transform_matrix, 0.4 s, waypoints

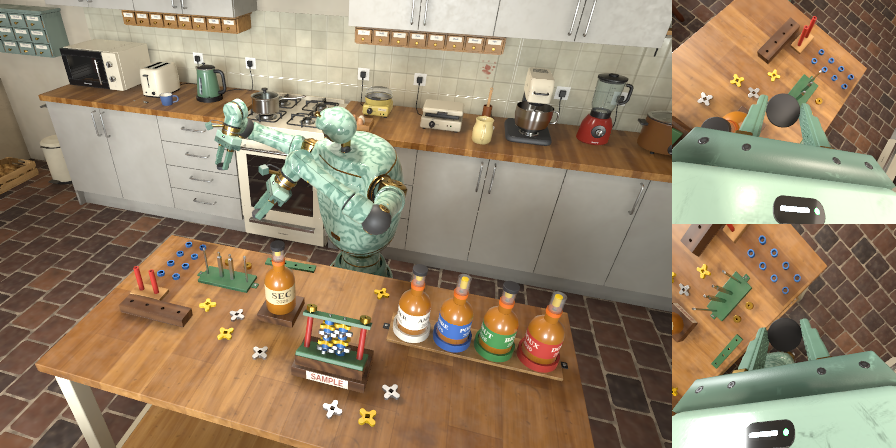R 508 -275 346, 39 0 -92, 4 -100 1, 44. L 581 118 352, 57 -31 -76, -47 -88 1, 44. Base. Camera 1188 1216 1106, -54 -64 -54, -77 64 2
right matrix: 0.919 0.042 0.393 0.508 0.044 -0.999 0.005 -0.275 0.393 0.013 -0.920 0.346; gripper: 0.044
left matrix: 0.677 -0.470 0.567 0.581 -0.353 -0.883 -0.310 0.118 0.646 0.009 -0.763 0.352; gripper: 0.044
base: 0.000 0.000 0.000

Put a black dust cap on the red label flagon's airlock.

right matrix: 0.919 0.042 0.392 0.508 0.044 -0.999 0.004 -0.275 0.392 0.014 -0.920 0.345; gripper: 0.035
left matrix: 0.680 -0.461 0.570 0.582 -0.351 -0.888 -0.298 0.119 0.643 0.003 -0.766 0.352; gripper: 0.034
base: -0.008 0.030 0.054
